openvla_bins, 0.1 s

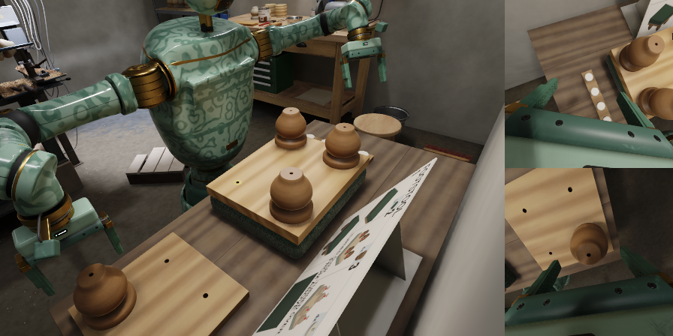R -304 178 527, 8 81 58, -74 44 -51, 110. L 356 -272 911, 19 97 12, -96 21 -17, 110. Base. Camera 568, -7 -81 -58

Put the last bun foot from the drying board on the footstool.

129 135 133 128 128 128 255 128 128 128 128 128 128 255 128 128 128
